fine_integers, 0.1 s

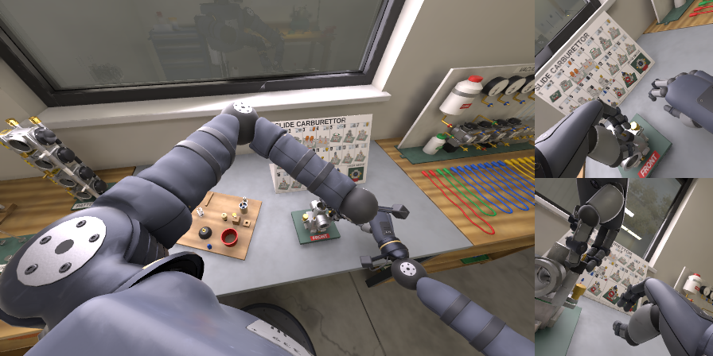R 566 -48 73, 50 51 -70, 63 34 70, 23, tips 15 28 124, 24 66 125, 6 66 126, -10 40 66, -21 39 60. L 486 23 129, 0 0 -100, -92 -39 0, 21, tips 15 -29 124, 24 -64 125, 6 -65 125, -10 -40 65, -22 -39 58. Base. Head 32 48. Camera 117 43 631, 56 36 -74, 54 -84 0
56615,-4775,7268,12911,23868,10946,2303,1473,2779,12408,2367,6570,12507,597,6593,12570,-1018,4030,6605,-2119,3908,5951,48568,2259,12885,26193,-17327,-45,2086,1540,-2881,12402,2410,-6443,12489,623,-6490,12512,-991,-3992,6483,-2169,-3932,5814,0,0,0,5660,8383

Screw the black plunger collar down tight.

56614,-4782,7262,12914,23868,10950,2302,1422,2795,12410,2343,6636,12501,531,6635,12613,-1008,4032,6557,-2161,3910,5958,48575,2224,12859,26490,-16866,-47,1616,1540,-3281,12402,2410,-6143,12489,623,-5990,12512,-994,-4016,6582,-2145,-3953,5922,-2,0,0,5654,8383
